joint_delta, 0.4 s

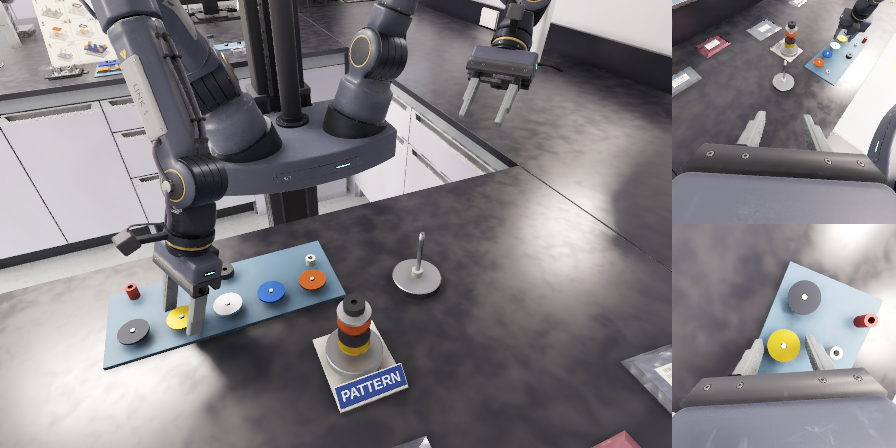R joints 2 38 -9 105 -61 37 -77, 490 -342 27, 16 -33 -93, -89 -45 1, 60. L joints 15 2 -9 118 39 51 -107, 416 235 219, 43 -61 -67, -82 -57 0, 53. Torso joints 535. Base. Camera 961 -252 528, -73 27 -63, 37 93 -3

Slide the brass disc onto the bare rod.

R501499501501499499496476 B500500500
